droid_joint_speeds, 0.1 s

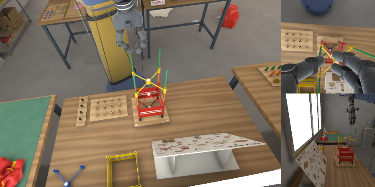R joints 112 40 -113 122 -69 12 105, 640 -157 453, -3 10 -99, 42 91 7, 13, tips 0 -19 177, 15 17 178, -15 17 178. Torso joints 883. Base. Camera 1150 -404 869, -54 27 -80, 53 85 -7

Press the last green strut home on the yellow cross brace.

[-0.03, 0.02, -0.01, 0.02, 0.01, -0.04, 0.00, 0.92, 0.000, 0.000, 0.000, 0.000, 0.000, 0.000, 0.000, 0.000, 0.000, 0.000, 0.000, 0.000, 0.00]
